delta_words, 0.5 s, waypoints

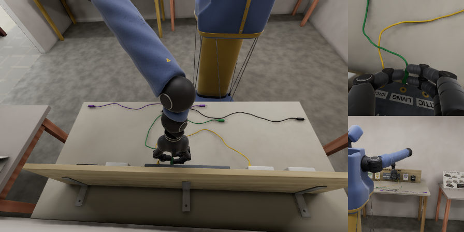R -45 649 224, -9 99 -10, 99 9 5, 3, tips 0 -14 159, 15 10 159, -15 12 161. Camera 1570, -5 83 56, 100 6 0

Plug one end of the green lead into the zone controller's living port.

R left 1 near 2 tipnear 1 close 3t500517489i500488493m500484491
